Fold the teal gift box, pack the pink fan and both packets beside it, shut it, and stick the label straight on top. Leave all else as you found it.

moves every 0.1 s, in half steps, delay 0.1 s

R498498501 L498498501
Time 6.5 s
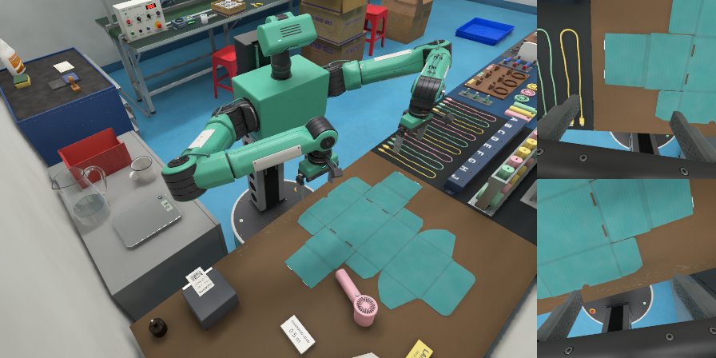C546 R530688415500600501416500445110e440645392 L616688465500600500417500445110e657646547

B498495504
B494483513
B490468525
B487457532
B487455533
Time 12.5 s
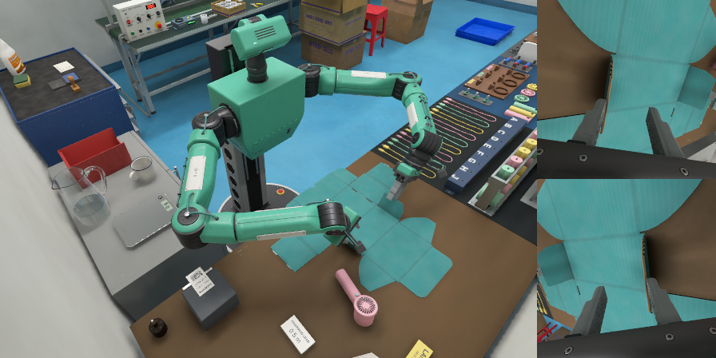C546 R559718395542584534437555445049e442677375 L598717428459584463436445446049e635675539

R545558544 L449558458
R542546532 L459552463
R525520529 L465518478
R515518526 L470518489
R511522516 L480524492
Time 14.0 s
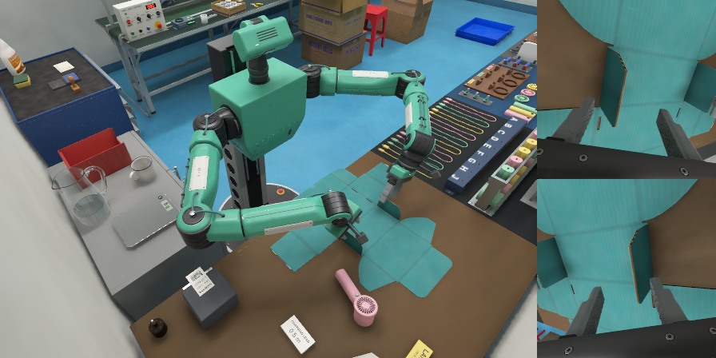C546 R557718400533590527431543441057e445674375 L594717430468590472432457441076e634670536

R434496580465502534500e531444505 L476510543531500464500
R432504588467500530495e537450508 L477518538529500468512
R434508595473500524500 L480518531525500473500
R436510598478500518500 L484516526520500479500
R440516600485502510500 L490512517511500488500
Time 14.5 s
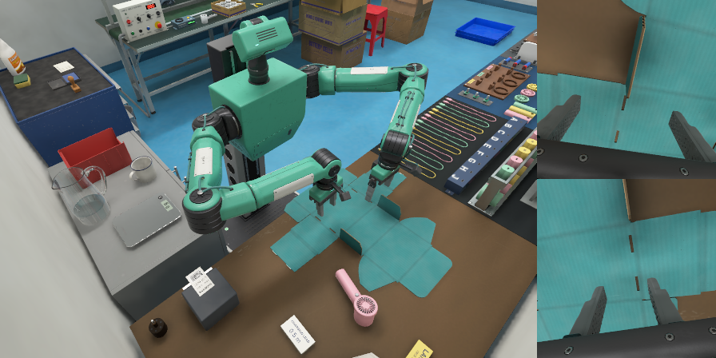C546 R539718422508600500424506435050e452659376 L589721440495600496425494434108e631658526

R443518600491500504500e537488508 L494506509505500494500
R444520602496500501500e541492510 L496504505
R444520602497500500500e550498512
R445520604499500498500e558500513 L498502501
R450520596499500498500 L500502500
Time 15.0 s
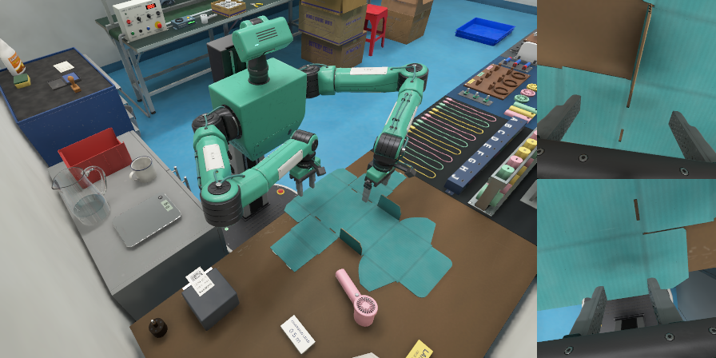C546 R524723448506600492424499435050e464655379 L588722441500600500425500434108e629657523

R466512560 L498502501
R486504522 L498500501
hold
hold
hold
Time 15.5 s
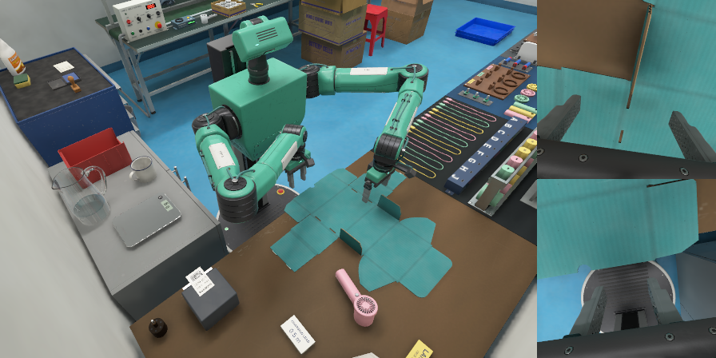C546 R519725458506599492424500435050e473655382 L588723441500600500425500434108e629657523

hold
R500498503
R498498504 L497496502
hold
hold
hold
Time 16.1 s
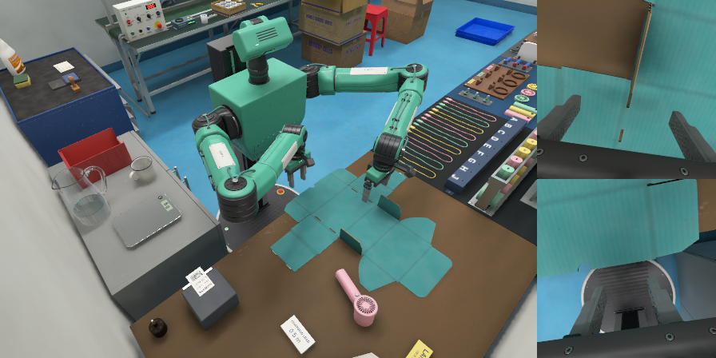C546 R519725459506599492424500435050e473655382 L588723442500600500425500434108e629657523

R500524500498500497500 L500518500
R502550499494500495500 L501536502500502500500
R503560498494500495500 L501544502
R503556498494500495500 L503542500
R502544496495500496500 L500534500
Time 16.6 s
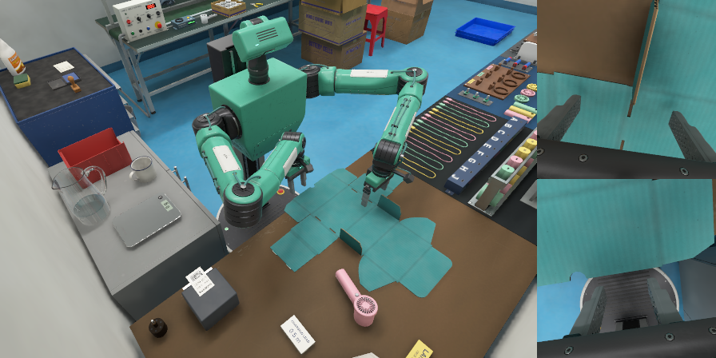C546 R520735458509599489424500435050e476661382 L589730442499600500424500435108e630660523

R502528496 L500526500499502498500
R504512495499502498500 L498520501
R504504492 L498516501
R506498491
R508496490
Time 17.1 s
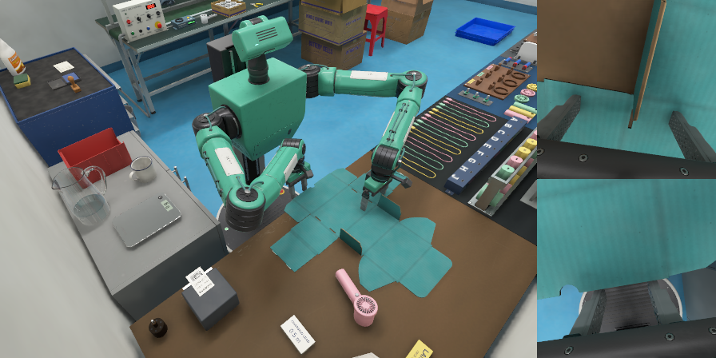C546 R521741457511598487423500436050e477666382 L589735441500600499423500436108e630664522

R509478492495500496500
R509460492490500492500
R516446484488500489500e496450505
R523440477488500489500 Le498504494
R532436466
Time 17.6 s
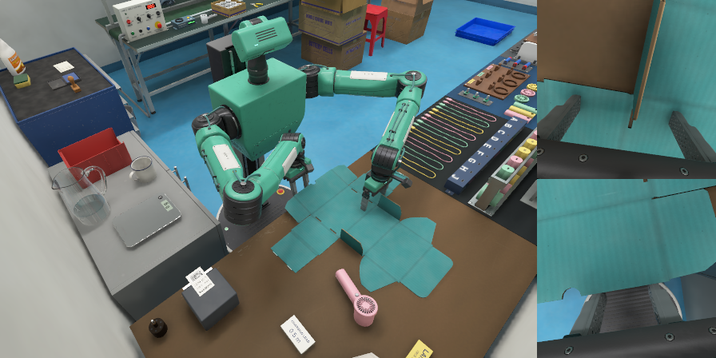C546 R523732454516597480423500436050e476659382 L589735441501600499424500435108e630664522

R541440454
R547454445508500504500
R549468441514500510500
R551484437516502513500
R552504435516502516500
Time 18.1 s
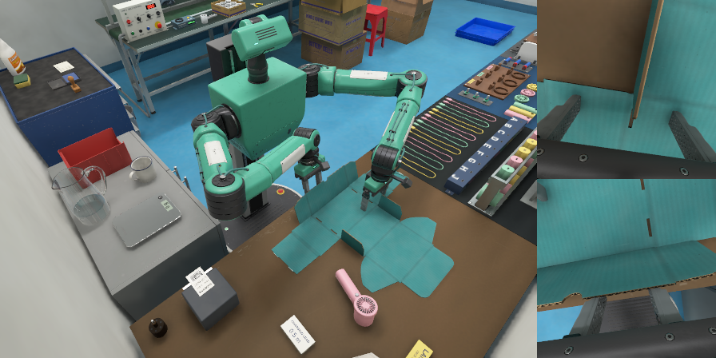C546 R534719442514598485424501435051e467651380 L589735441501600499424500435108e630663522

R548520440517502517500
R535524452515502514513
R497508482511502509500
R459492507506500505518
R437494515502498503500
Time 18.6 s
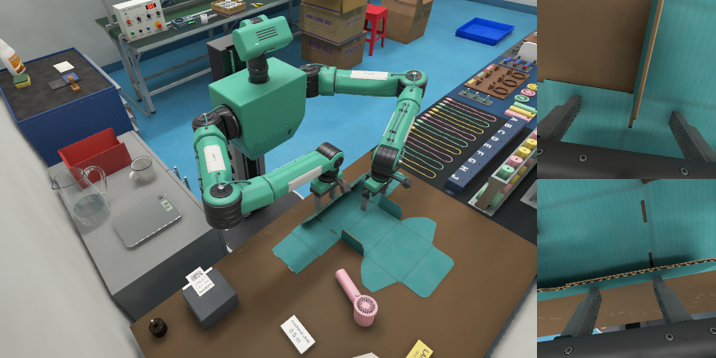C546 R540723431501600499423500436072e464657379 L589735441500600500424500435108e630663522

R434508510501498502504
R437526507500494500500
R446538506500492500500
R467528506
R490510502
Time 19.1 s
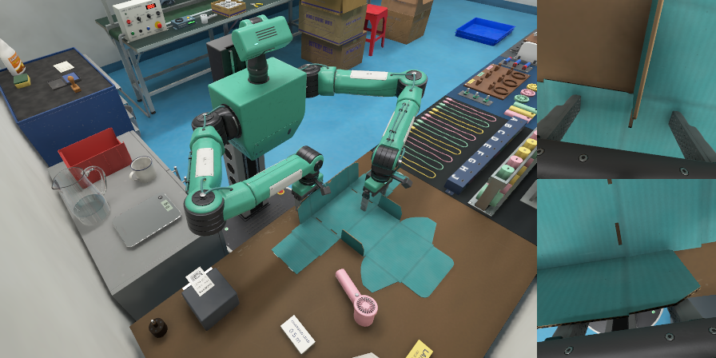C546 R525728433500600500427500432076e453660376 L589735441501600499424500435108e630663522

hold
hold
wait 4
R515500480500468500500e501498502
R531502464498436501500e506500501
R536502468498422501500e513506501
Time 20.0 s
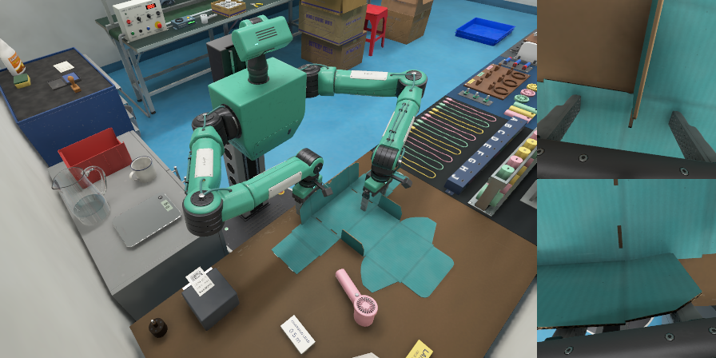C546 R526729430500600500438500422076e452661376 L589735441501600499424500435108e630663522

R533500482501422502495e518504502
R531500493500422500500e521502502
R530500498500422497477
R527498508501422494500
R521500517503426493490
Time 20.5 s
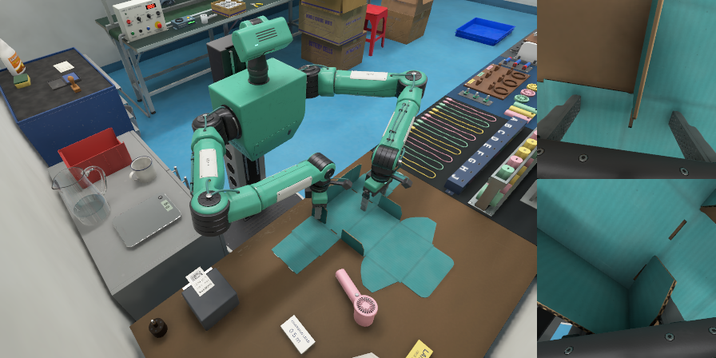C546 R535729427501600501505501400052e456662376 L589735441500600500424500435108e630664522

R515500521503436493471
R506498523503448493460
R503498515501466494476
R502498510499482496500e502526499 L497506502501500502494
R501498509 L498466504
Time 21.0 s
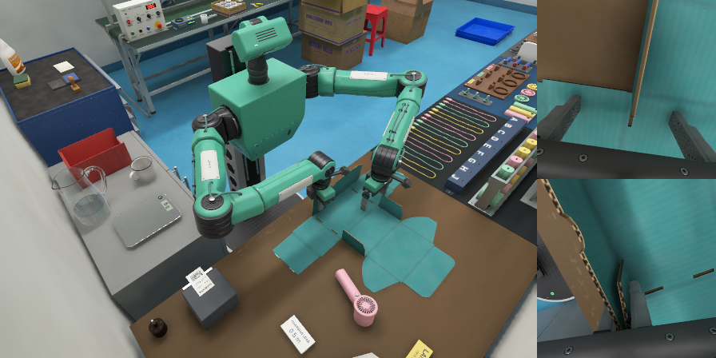C546 R537729431504600505551502414009e458665377 L589735441500600500423500436107e630664522

L499422508500496500493e499462508
Re500510500 L496394512e498448514
L491396518500498500493e497450517
R497502502e500516500 L481414528e499462520
L469434539500498500495e500468522
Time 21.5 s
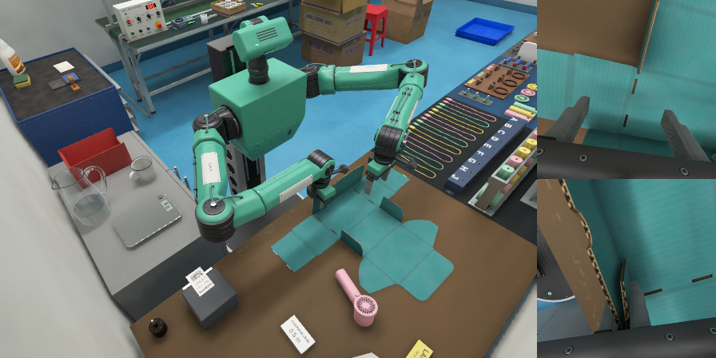C546 R537729432505600504552501414008e458668376 L588714444500600500424500434088e630654526

L453456555e502472528
R498502501 L440472568500500500496
R498504501 L432484577
L430494578501500502497
R498506501 L441518566501502502500
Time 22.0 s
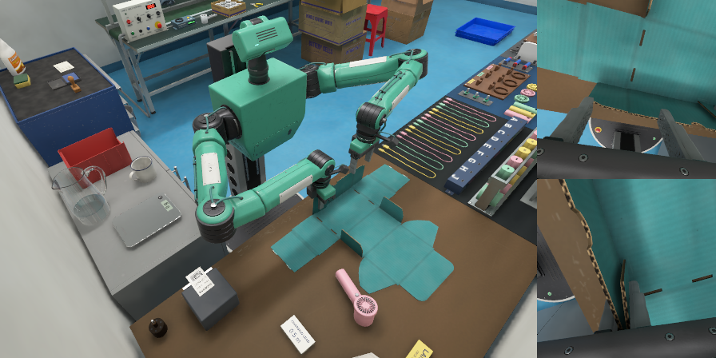C546 R537729432505600504552500414008e458669376 L574705461501600499425500434076e630647533

Re500496500 L456544545503506500500
L475570517503510500500
L494580495500520500500e502538479
L510562476500540500500
L518532466500560500500
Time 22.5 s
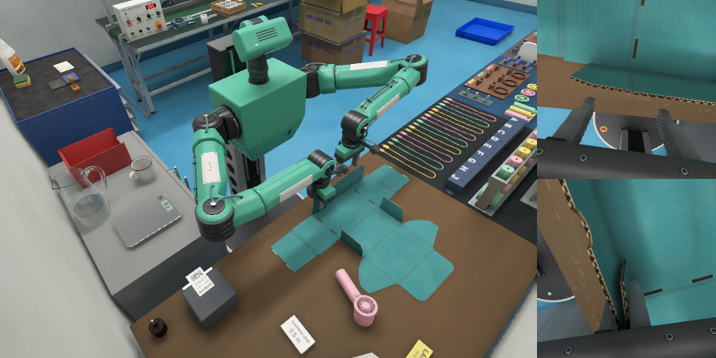C546 R537729432505600504552501414008e458668376 L567720467500600500417500444076e631653532

L515510463498570501500
L509502467498574501495
L500498468498576501500e495504479
L491498470497576502479
L483498475494576502500
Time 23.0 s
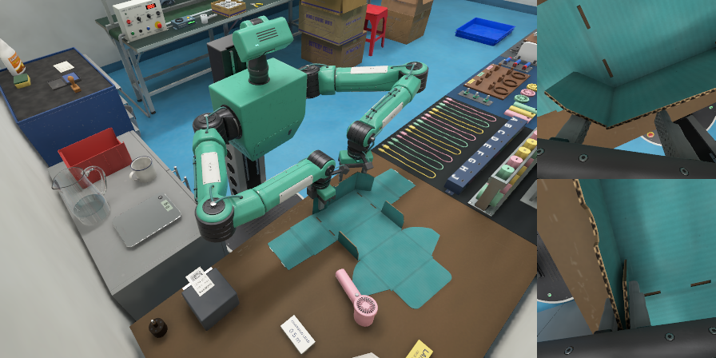C546 R537729432506600503551500414008e458668376 L570723458499600500400499506061e631657527

L475498481492574503471
L475498488491562504500
L474498498493550505470e499506496
L479498505497534502500
L482498505497518502500
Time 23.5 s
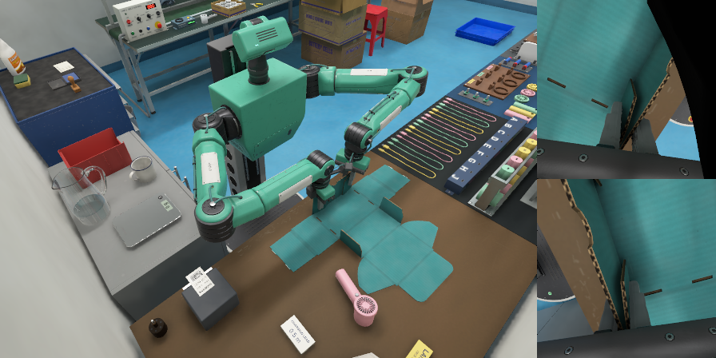C546 R537729432505600504552501415008e458668376 L565723455496600496419499559011e630660524

hold
L492498499500498503500
hold
hold
L498496494500494503514
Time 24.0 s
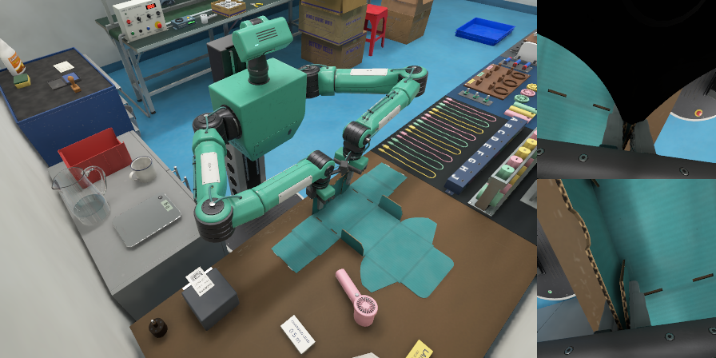C546 R536729432505600505553502415008e457669376 L564723456496600495423500564008e630660524

L504494492500492503535
L511490492501492502500
R501506502500502500500 L515480497501492502510
L514450502501484502500
L513426505503474500500
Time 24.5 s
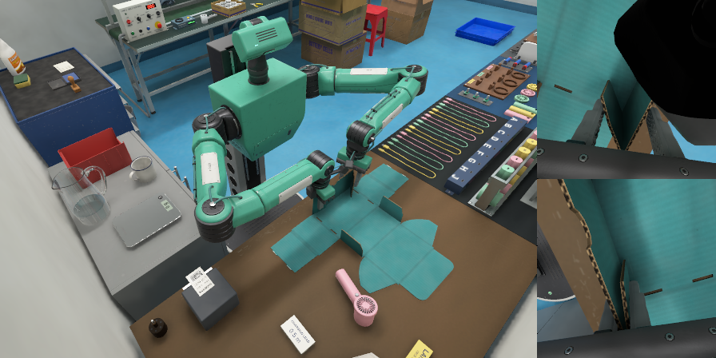C546 R537729432505600504552501415008e458669376 L567719454495600495420498560050e630659525

L524428496508462501500
L539452483514450502500e492468496
L553478468521440502500
L562496459524434503497
L564504455527430503500
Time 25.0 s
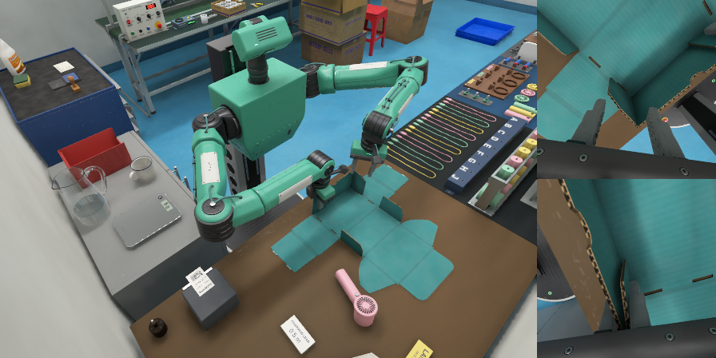C546 R537729432505600504552501415008e458668376 L576707449493600505402492519049e629651526

L563504454527432503500
L562510449529436504500e480504446
L563518444535442505497
L561526441540452509500
L556532437541462513500
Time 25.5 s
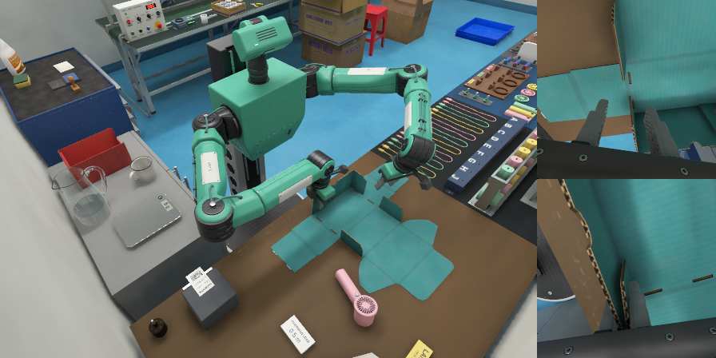C546 R537729432505600504552501415008e458668376 L594710435479594527409492459044e625653513

L548536442538470513500
L537540452535476512500
L524542468530480511495e429540405
L501552494520488508500e457526452
L485552517508494501500e498522497
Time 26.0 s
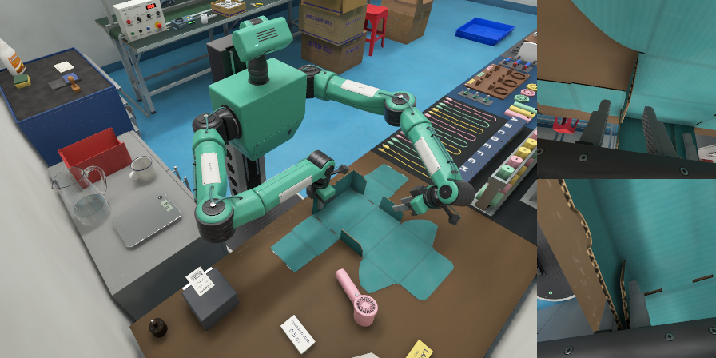C546 R537729432505600505552501415008e458668376 L604720422459578548423499436039e609665488

L486536522e511516509
L495514511500500500500
L498500501
hold
L498500501500500500492
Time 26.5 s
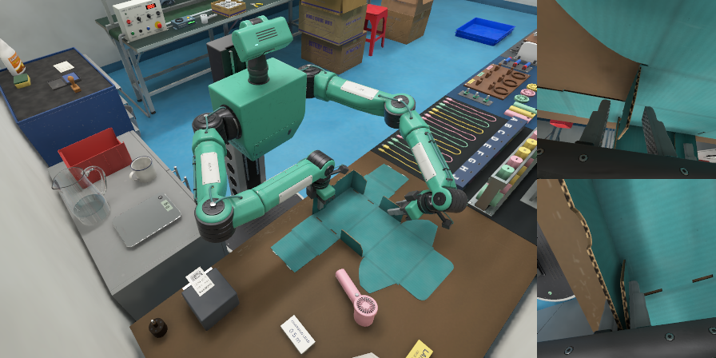C546 R537729432505600504552501415008e458668376 L602726425458577549424500435039e610667488

L496506501500502500500
L492512503498504501476
L494508502498504501500
hold
hold
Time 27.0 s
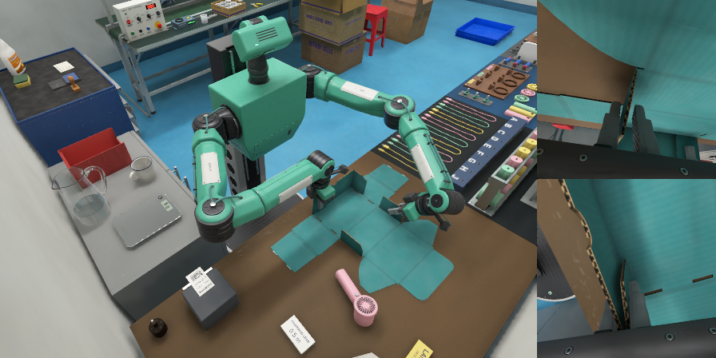C546 R537729432505600504552501415008e458668376 L601728425459577549423499436015e610668488

L500500503500500500484
hold
hold
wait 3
L500498503498498497500
L497492507488498489500
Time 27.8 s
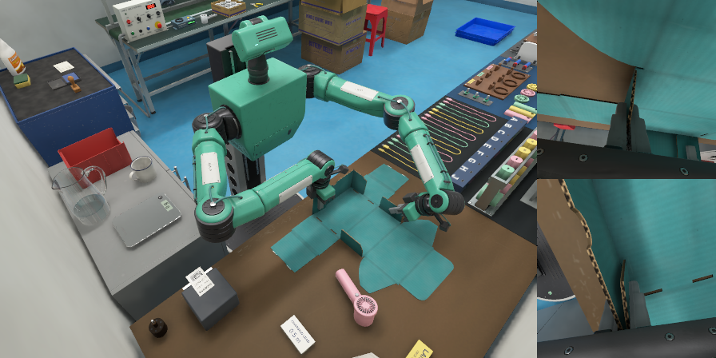C546 R537729432505600504552501415008e458668376 L601728425459577550422500437002e609668488

L494486509475498478500
L492482513466498472500e544442567
L490480517461500469500e540432572
L487480519456500465500
L484482523454498462500
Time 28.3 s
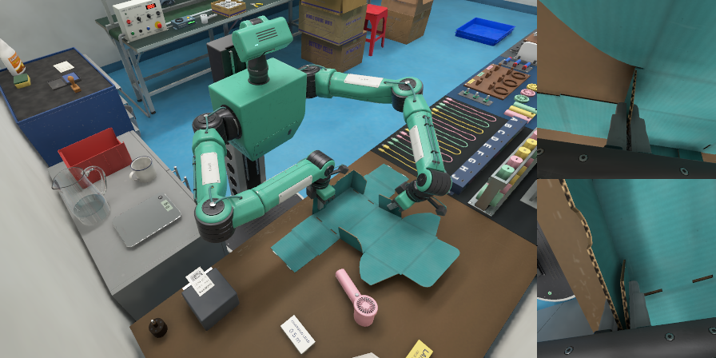C546 R537729432505600505552501415008e458669376 L599725427476592530422500437002e618656501

L483484524453498460500
L481486525454500462500
L481490528454500462500
L481494528454500462500
L481498528455500463500
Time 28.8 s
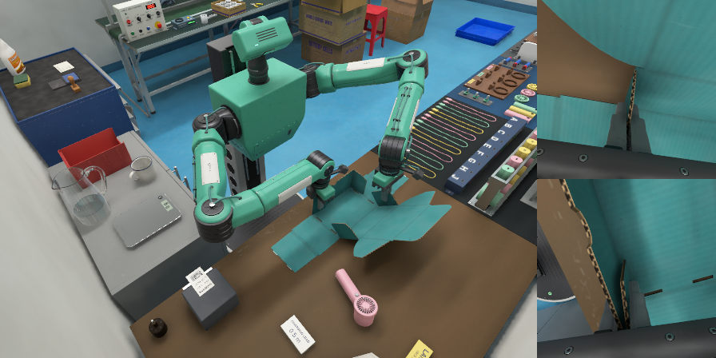C546 R537729432506600505553501415008e457669376 L594721433512598486423500436002e625641521

L481502528458500464500e499482516
L481506525463500467500
L483510524466500472500
L483512521469502473500
L485512517474500477500
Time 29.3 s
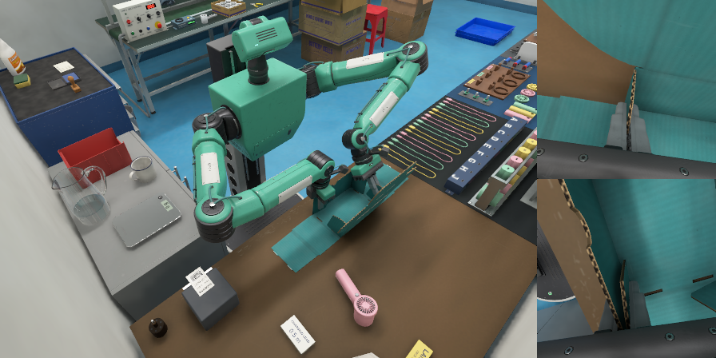C546 R537729432506600505553501415008e457669376 L589721439542575449423500436002e625639525

L489508512486500488500
hold
hold
R502506499501504502516
R504502495501506502500
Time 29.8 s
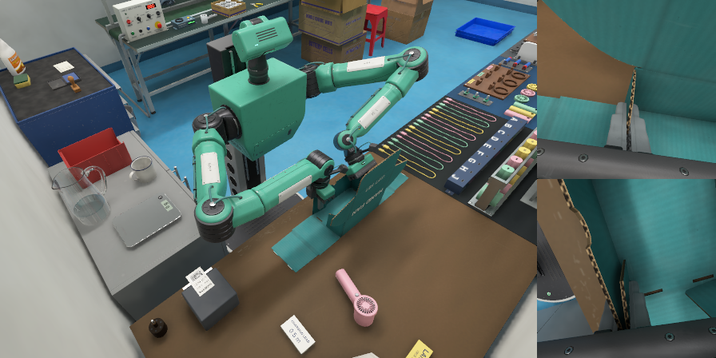C546 R537729432506600504553500415008e458669376 L588721440548565441423500436002e625642522

R508498490501510502537
R510490486501514502500
R509476484500518500540
R505440487500522500540 L491508504
R493410493500524500520
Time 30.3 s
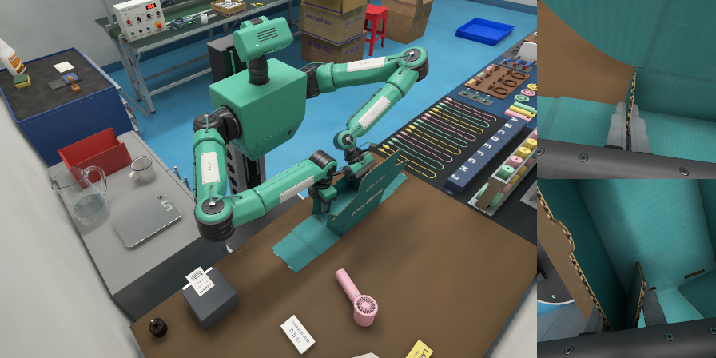C546 R538726430505600505545502411041e457668376 L588721441548565441423500437002e625642523

R479408488504528499500
R464422476509536499492
R441454453514552495500e399488495
R424482436520564494491e358512496
R413502424526568492500e338528508
